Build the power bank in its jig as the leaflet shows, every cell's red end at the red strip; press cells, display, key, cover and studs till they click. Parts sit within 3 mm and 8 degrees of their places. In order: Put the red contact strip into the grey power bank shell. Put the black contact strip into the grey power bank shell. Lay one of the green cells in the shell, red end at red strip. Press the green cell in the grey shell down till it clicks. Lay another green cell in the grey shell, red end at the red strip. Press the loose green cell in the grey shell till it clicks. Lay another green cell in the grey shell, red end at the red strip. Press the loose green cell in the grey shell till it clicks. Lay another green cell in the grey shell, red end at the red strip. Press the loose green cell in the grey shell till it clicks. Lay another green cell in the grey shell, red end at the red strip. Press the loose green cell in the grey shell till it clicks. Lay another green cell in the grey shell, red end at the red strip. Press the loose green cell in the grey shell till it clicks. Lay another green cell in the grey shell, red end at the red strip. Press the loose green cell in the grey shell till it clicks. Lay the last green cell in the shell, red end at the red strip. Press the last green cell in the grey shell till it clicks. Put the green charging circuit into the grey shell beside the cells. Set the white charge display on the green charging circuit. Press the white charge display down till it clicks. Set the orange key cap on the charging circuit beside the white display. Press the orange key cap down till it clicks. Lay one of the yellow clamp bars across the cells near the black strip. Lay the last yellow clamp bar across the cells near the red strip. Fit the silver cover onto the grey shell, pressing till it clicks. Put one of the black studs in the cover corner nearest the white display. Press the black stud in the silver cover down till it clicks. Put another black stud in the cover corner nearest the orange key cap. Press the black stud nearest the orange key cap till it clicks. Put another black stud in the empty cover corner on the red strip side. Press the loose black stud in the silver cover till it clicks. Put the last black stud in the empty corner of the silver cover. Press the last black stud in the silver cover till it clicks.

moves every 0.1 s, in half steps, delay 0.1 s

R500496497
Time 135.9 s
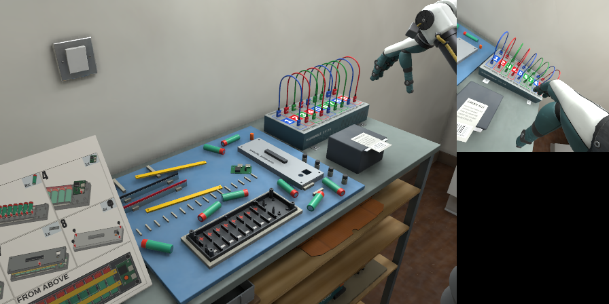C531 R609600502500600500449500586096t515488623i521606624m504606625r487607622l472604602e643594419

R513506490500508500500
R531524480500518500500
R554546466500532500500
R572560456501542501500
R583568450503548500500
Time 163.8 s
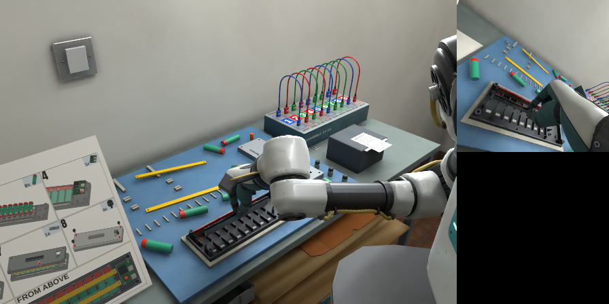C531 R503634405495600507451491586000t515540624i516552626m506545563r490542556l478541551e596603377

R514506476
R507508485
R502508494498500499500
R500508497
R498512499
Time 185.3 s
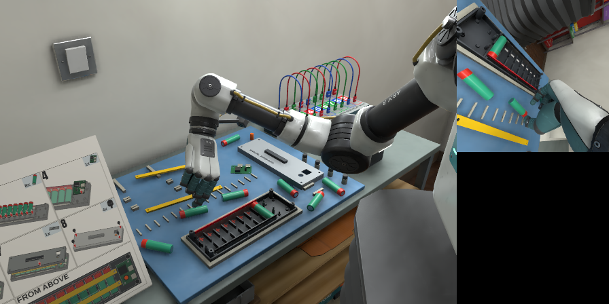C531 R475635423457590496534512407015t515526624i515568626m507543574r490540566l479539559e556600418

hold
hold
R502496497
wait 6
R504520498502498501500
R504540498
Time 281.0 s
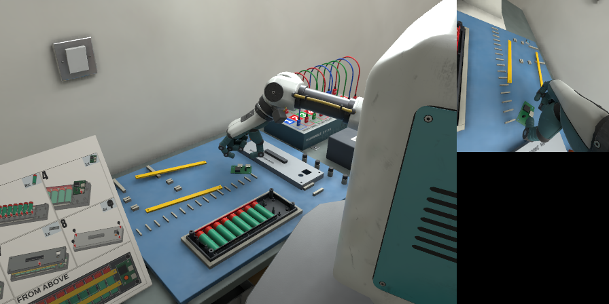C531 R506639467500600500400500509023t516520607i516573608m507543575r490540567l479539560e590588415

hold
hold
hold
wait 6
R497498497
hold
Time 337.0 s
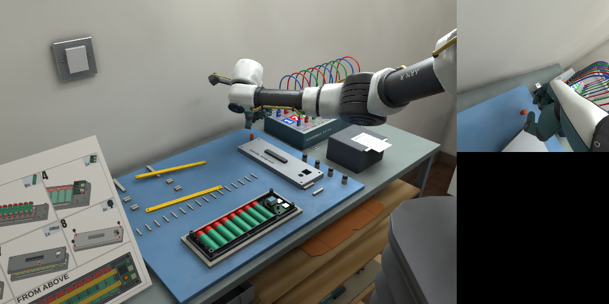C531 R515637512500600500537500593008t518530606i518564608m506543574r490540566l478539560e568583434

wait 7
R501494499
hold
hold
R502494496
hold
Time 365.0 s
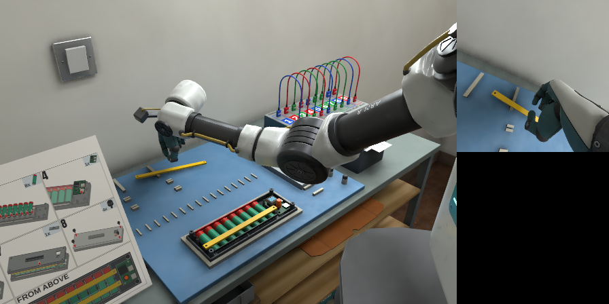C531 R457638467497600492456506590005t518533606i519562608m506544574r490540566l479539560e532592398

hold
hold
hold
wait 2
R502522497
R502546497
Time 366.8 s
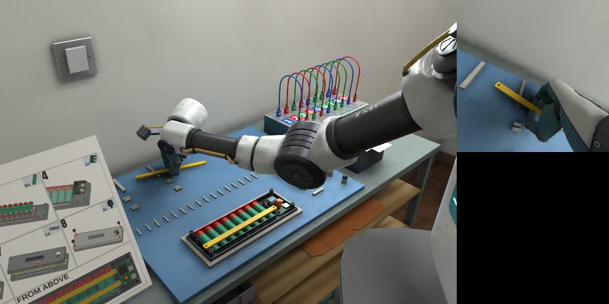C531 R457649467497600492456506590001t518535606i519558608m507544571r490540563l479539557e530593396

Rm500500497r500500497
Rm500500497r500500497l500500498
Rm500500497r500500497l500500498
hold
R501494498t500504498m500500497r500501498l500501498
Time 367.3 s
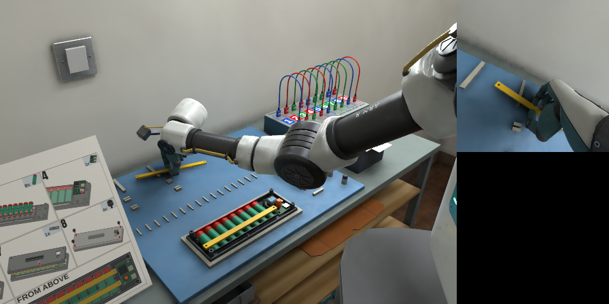C531 R457649467497600492456506590001t518535606i519558608m507544566r491540559l479539553e530593396

R501488498
R502482497
R502478497m500501498r499501498l500501499
R502474497
R501466498
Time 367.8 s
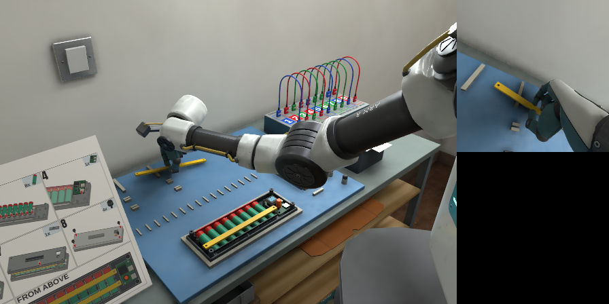C531 R457646467497600492456506590001t518535606i519558608m507545563r490541557l479541552e531593397

R509460489r500502499l500501499
R522454471500498500500
R537454448500496500500
R550458428500494500500
R558464414498490499500
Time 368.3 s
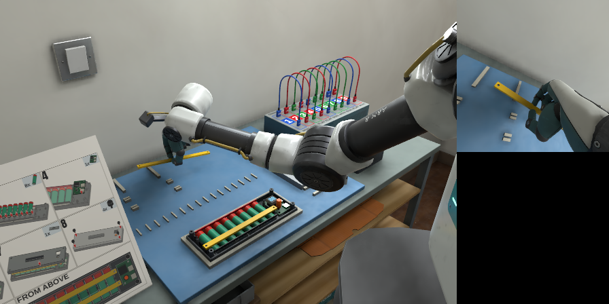C531 R464636457497600493454505588001t518535606i519558608m507545563r490543556l478542551e544598398

R566470404497490500500
R569474399497490500500
R572482396497488500500
R571488393497488500500
R571494393497488500500
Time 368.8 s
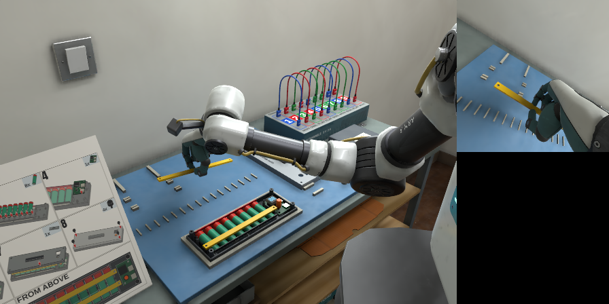C531 R480631435497600492446506584001t518535606i519558608m507545563r490543556l478542551e571602399

R570502395497490500500
R570512395497490500500
R564520403497490500500
R549524426498492499500
R531524453500494500500
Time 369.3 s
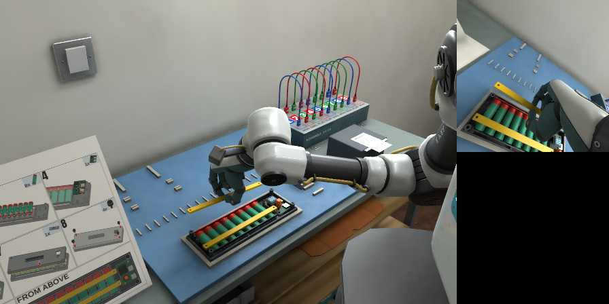C531 R496635412497600491440506579001t518535606i519558608m507545563r490543556l478542551e590604391

R513516477
R502506491
R497500498498500499500
hold
hold
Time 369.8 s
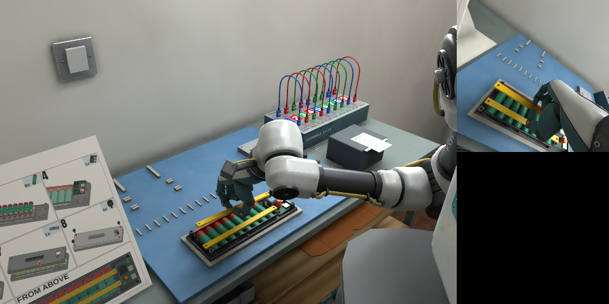C531 R498637410498599490439506579001t518535606i519558608m507545563r490543556l478542551e593606387

hold
hold
R497498498
R494498498
hold
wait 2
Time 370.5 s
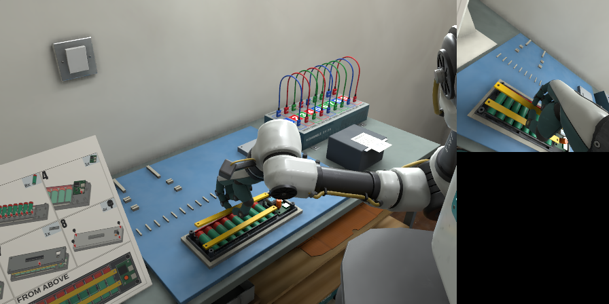C531 R497637410498599490439507579001t518535606i519558608m507545563r490543556l478542551e592606387

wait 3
R500502497512502494500
R502506497521502489500
R500514497519502489500
R496518502
R494518505
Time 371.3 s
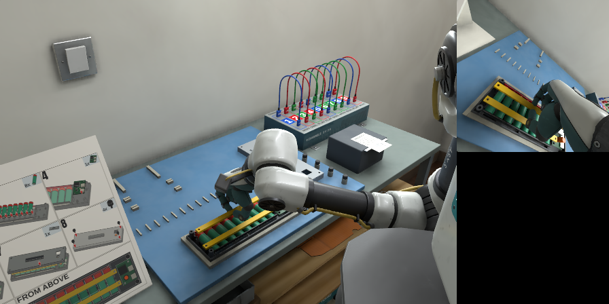C531 R498640410503600500440502580001t518535606i519558608m507545563r490543556l478542551e587613375

R495512506
R496508502
R497506500
R497504498
R498502496
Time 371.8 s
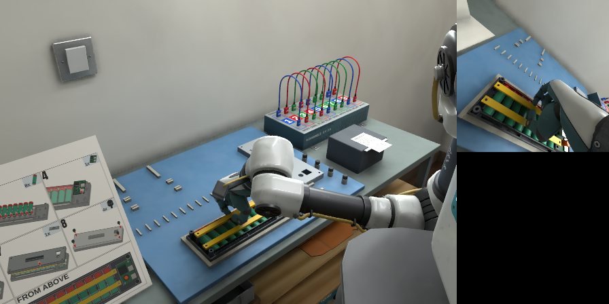C531 R497643411503600500440502580001t518535606i519558608m507545563r490543556l478542551e587613374

R498502499
R497504500
R498502499
R501500496
R501500496
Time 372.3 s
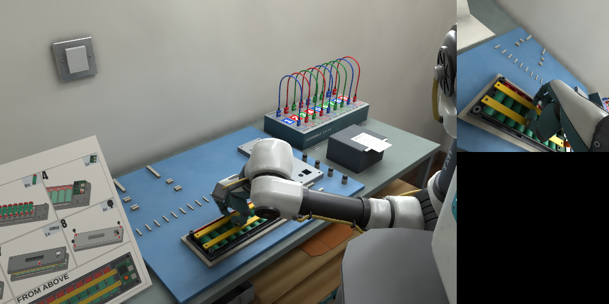C531 R497644411503600500440502580001t518535606i519558608m507545563r490543556l478542551e587613374

R498500499
hold
R498500499
hold
hold
hold
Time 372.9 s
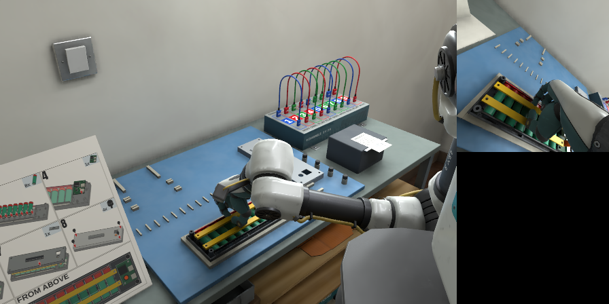C531 R497644411503600500440502580001t518535605i519558607m507545563r490543556l478542551e587613374

hold
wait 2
R498490499
R500478497
R502468491
R505464486
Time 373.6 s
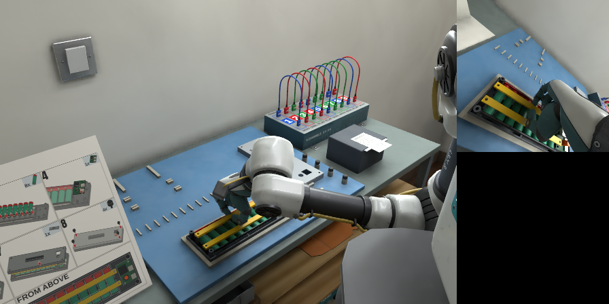C531 R498640410503600500440502580001t518535605i519558608m507545563r490543556l478542551e587613375

R504474488t501503499
hold
hold
hold
hold
hold
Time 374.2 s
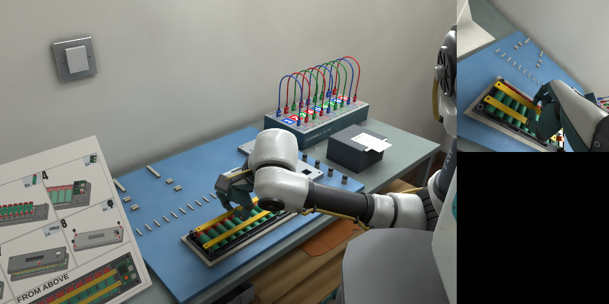C531 R498638410503600500440502580001t518535606i519558608m507545563r490543556l478542551e587613375

hold
R496508502503500500500
R492520507504500498500
R492522507
R495514504
R497508500
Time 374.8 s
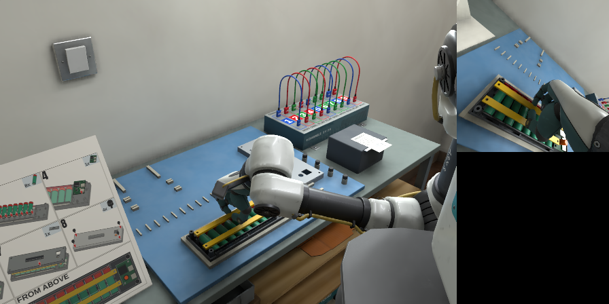C531 R497642411504600502440501580001t518535606i519558608m507545563r490543556l478542551e586613373

R497506500
R498504499
R498502499
R498502499
R497502500
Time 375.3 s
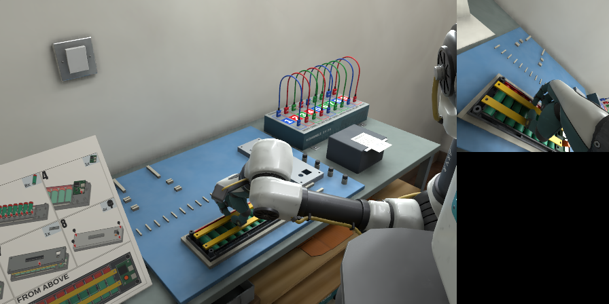C531 R497643411504600502440501580001t518535606i519558608m507545563r490543556l478542551e586613373

R498502499
R501500496
R501500496
hold
R497500500
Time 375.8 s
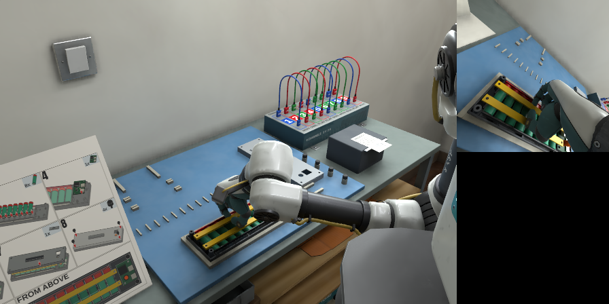C531 R497644411504600502440501580001t518535606i519558608m507545563r490543556l478542551e586614372

hold
hold
hold
hold
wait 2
R501500498
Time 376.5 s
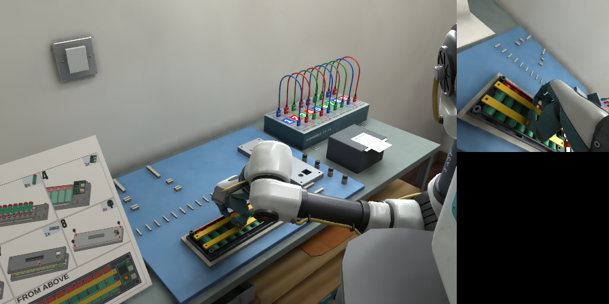C531 R497644411504600502440501580001t518535606i519558607m507545563r490543556l478542551e586614373

hold
hold
hold
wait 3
Rt500502499i500498499
Rt499500500i500499500
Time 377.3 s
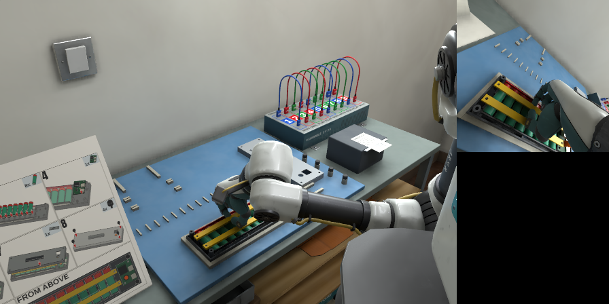C531 R497644411504600502440501580001t518535606i519558607m507545563r490543556l478542551e587613373

Rt500498500i500502500
R500498497t500498500
hold
Ri500501500
hold
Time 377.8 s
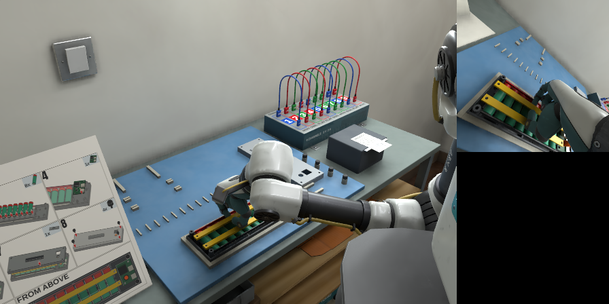C531 R497644411504600502440501580004t518534605i519560607m507545563r490543556l478542551e587613373

hold
R498498499t500498501
R497498500
hold
R497498500
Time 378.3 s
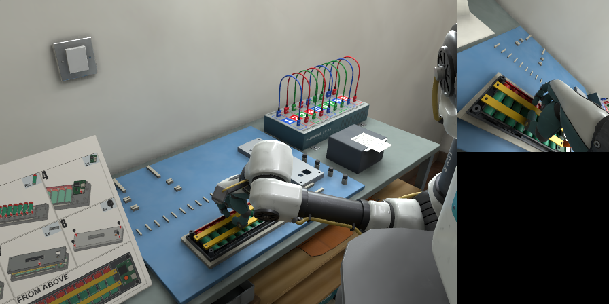C531 R497644412504600502440501580005t518532606i519560607m507545563r490543556l478542551e586613373

hold
R497498500
hold
hold
hold
hold
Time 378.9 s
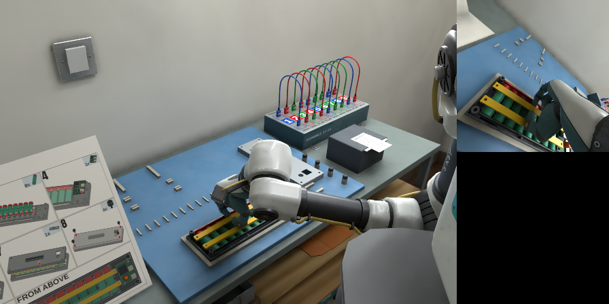C531 R497644412504600502440501580006t518532606i519560607m507545563r490543556l478542551e586613373

R497498500
Rt501501500
hold
Rt500501500
hold
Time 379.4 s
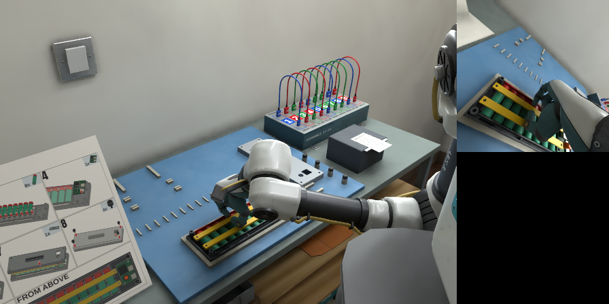C531 R497644412504600502440501580005t519533606i519560607m507545563r490543556l478542551e586613374

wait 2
R500494497
R501488496
R500480497i500501501m500500502r500499501l500499501
R500468497t499500500i499501500m500499506r500499502
R497460498i499501500m500498507r500498506l501498505
R498470496m500499507r500499504l501499504
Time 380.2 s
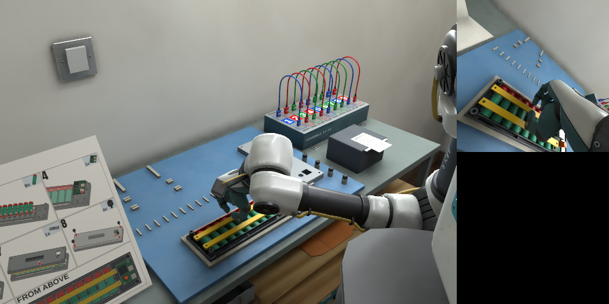C531 R497638412504600502440501580004t518533606i518561608m507543569r490541560l478540554e586613376

Rm500500505l501498504
R498496499m500500502r500498503l501498503
Rm500500502r500498503
Rr500499503l500500502
Rt500499501i500501502m500500502
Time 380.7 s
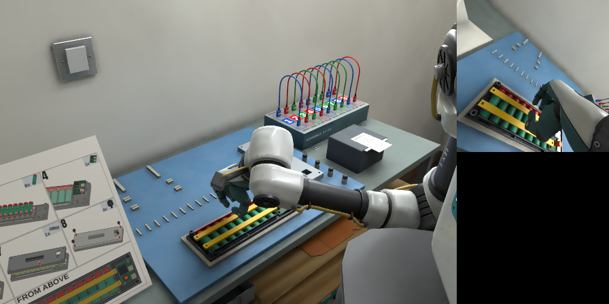C531 R497637412504600502440501580005t518533606i518562608m507543574r490539564l479538558e585612377

Rt500493509i499510512m499501510r500499505l500500501
Rt500476517i498525517m498513534r499500525l501497514
Rt501467516i501534513m497544547r496528552l499509538
Rt498466507i503531503m498557537r497559550l495543547
Rt497478500i503515500m500541516r498559527l491563528
Ri503507499m500522501r500540504l495550505
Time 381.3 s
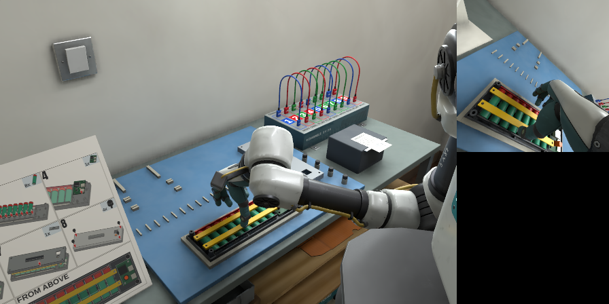C531 R497637412504600502440501580087t517494625i519602625m503591626r487580623l475563608e585612377

Rm500510499r501518498l498526493
Rl500510495
Rl500505497
R504490508500508500500t500503501i500497501m500498500r500498500l500502499
R512478527500520500500t500511503i500493502m500496500
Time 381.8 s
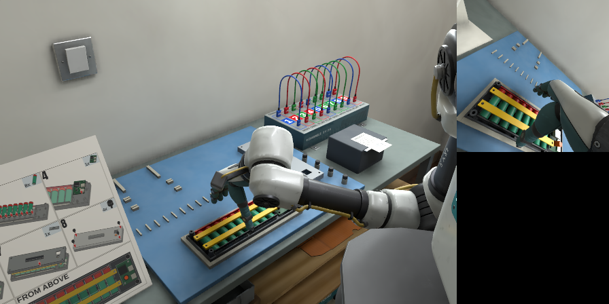C531 R497637412504600502440501580096t515488623i521605624m504606625r488607622l472602604e585612377

R524470554502536501500t500505501i500496501m500499500
R534470577502552501500t500498500i500502500
R542474590502562501500m500501500
R544478594502564501500
R544482594500566503500
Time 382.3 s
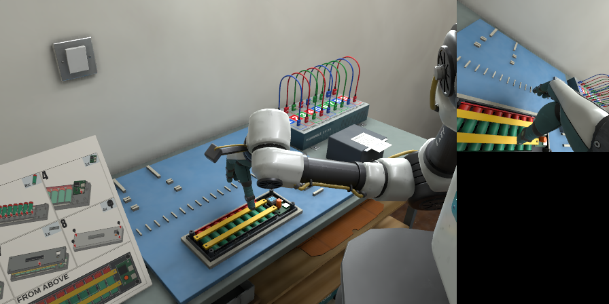C531 R505631429503600501474500597096t515491624i521603625m504604625r488605622l472603603e589598400

R542484593500566503500
R544488591502566501500
R544492594502566501500
R544496594502564501500
R545500595502566501500
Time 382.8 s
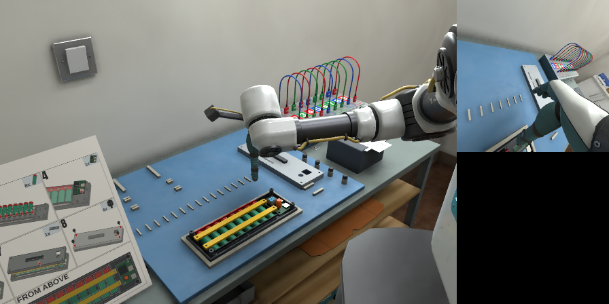C531 R517629455502600500534500594096t515490624i521602625m504604625r488605622l472603603e588577418

R544504594502566501500
R544510594502566501500
R539516580502556501500
R531520562502542501500
R519516535502526501500
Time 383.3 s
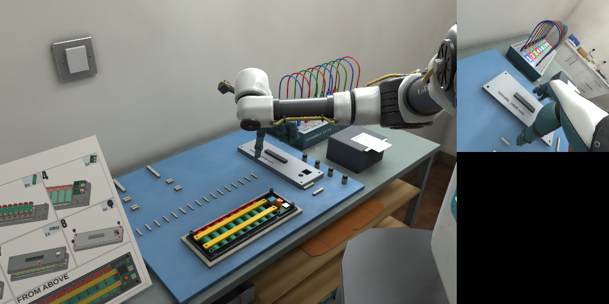C531 R526632475500600499574500568096t515490624i521602625m504604625r488605622l472603603e578581418

R506508512
hold
hold
hold
hold
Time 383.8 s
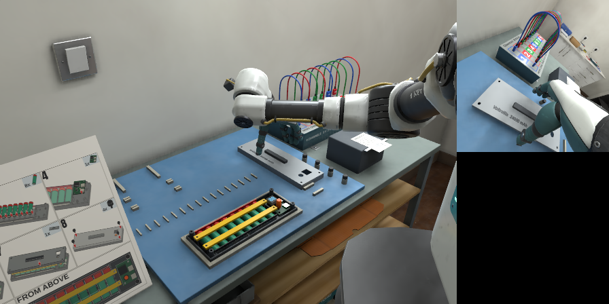C531 R527634478500600500579500562096t515490624i521602625m504604625r488605622l472603603e576583417

R501496498
hold
hold
R501496496
hold
hold
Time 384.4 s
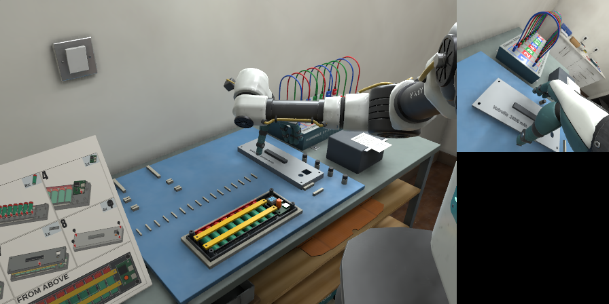C531 R527634478500600500579500562096t515490624i521602625m504604625r488605622l472603603e576582418

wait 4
R499506502
R499518504
R499526504
R500524500
R500524497
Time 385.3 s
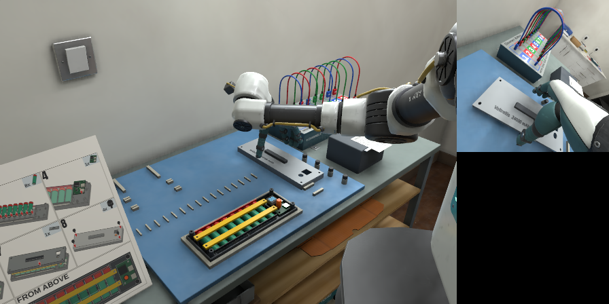C531 R527638479500600500579500562096t515490624i521602625m504604625r488605622l472603603e574586415

R500524497
R500520497
R500512497t500507501i500497500m500495500r500496500l500496502
R500504497i500497500
Rm500495500r500496500
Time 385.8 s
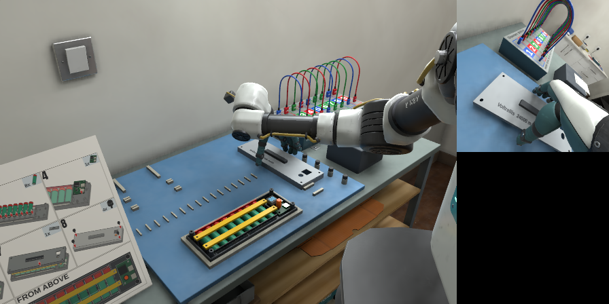C531 R527644479500600500579500562090t515494625i521599626m504601625r488602622l472601604e572589413

Rt500503500i500506498m500495500r500496500
Rt500499500m500495500
Rt500498500m500495500r500496500
Rt500504500i500503499m500499500l500504498
Rt500514501i500498500m500498500
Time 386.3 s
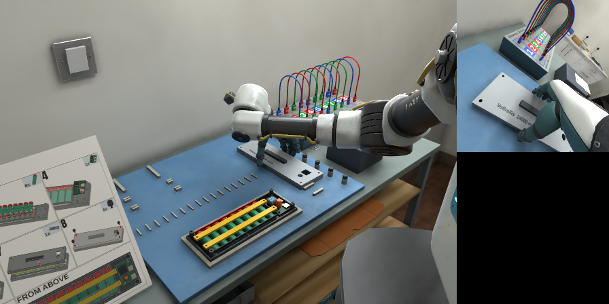C531 R527644479500600500579500562087t515495625i521599626m504595625r488596622l472599605e572589413

R501496498t500523501i500493502m500495500l500502499
Rt500523501i500493502m500492500r500497500
Ri500493502m500490500
Rt500522500r500496500
Rr500496500
hold
